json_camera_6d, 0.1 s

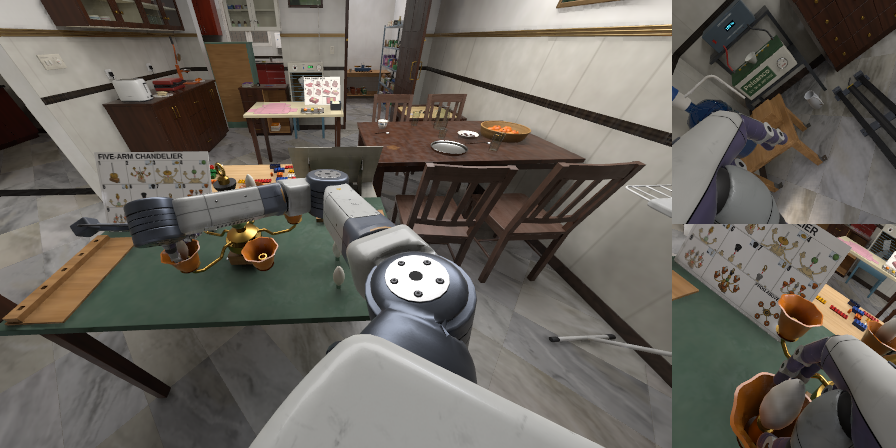R -391 61 559, -26 70 66, -29 -71 64, 44, tips 15 17 124, 24 77 126, 6 76 125, -10 41 61, -22 40 55. L -607 479 -111, -9 77 64, 99 3 10, 96, tips 15 10 124, 24 -101 126, 6 -104 125, -10 -40 66, -22 -39 59. Base. Head -63 40. Camera 1374, 0 -77 -64
{"right": {"position": [-0.391, 0.061, 0.559], "rotation": [-0.921, 0.024, -0.389, -0.290, -0.710, 0.642], "gripper": 0.044, "thumb": [0.015, 0.017, 0.124], "index": [0.024, 0.077, 0.126], "middle": [0.006, 0.076, 0.125], "ring": [-0.010, 0.041, 0.061], "little": [-0.022, 0.040, 0.055]}, "left": {"position": [-0.607, 0.479, -0.111], "rotation": [-0.053, -0.643, 0.764, 0.995, 0.034, 0.097], "gripper": 0.096, "thumb": [0.015, 0.010, 0.124], "index": [0.024, -0.101, 0.126], "middle": [0.006, -0.104, 0.125], "ring": [-0.010, -0.040, 0.066], "little": [-0.022, -0.039, 0.059]}, "base": [0.000, 0.000, 0.000], "head": [-1.093, 0.693]}

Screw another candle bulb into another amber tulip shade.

{"right": {"position": [-0.391, 0.061, 0.560], "rotation": [-0.890, 0.074, -0.450, -0.371, -0.692, 0.620], "gripper": 0.043, "thumb": [0.015, 0.018, 0.124], "index": [0.024, 0.076, 0.125], "middle": [0.006, 0.076, 0.125], "ring": [-0.010, 0.042, 0.064], "little": [-0.022, 0.040, 0.057]}, "left": {"position": [-0.607, 0.479, -0.111], "rotation": [-0.053, -0.643, 0.764, 0.995, 0.034, 0.097], "gripper": 0.096, "thumb": [0.015, 0.011, 0.123], "index": [0.024, -0.104, 0.125], "middle": [0.006, -0.104, 0.125], "ring": [-0.010, -0.040, 0.066], "little": [-0.021, -0.039, 0.059]}, "base": [0.000, 0.000, 0.000], "head": [-1.092, 0.693]}
